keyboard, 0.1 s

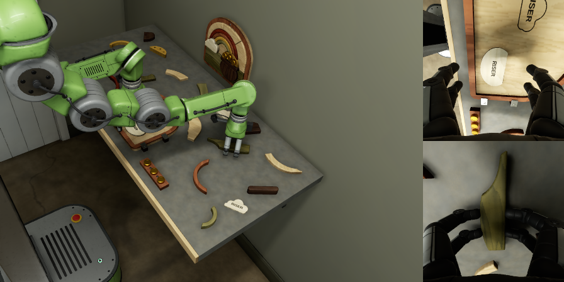R 176 979 914, 0 100 0, 18 0 98, 35, tips 18 -26 130, 18 25 130, -18 26 130, -18 -26 130. L -178 925 974, -1 100 0, 77 0 64, 115, tips 18 64 147, 18 -67 147, -18 -67 147, -18 67 147. Base. Camera 984, 8 72 69, 99 -10 0

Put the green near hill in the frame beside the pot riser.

R> r4 x15 L> a1 w9 q2 x14 thumb 0 -2 0 index 0 4 0 middle 0 4 0 ring 0 -4 0
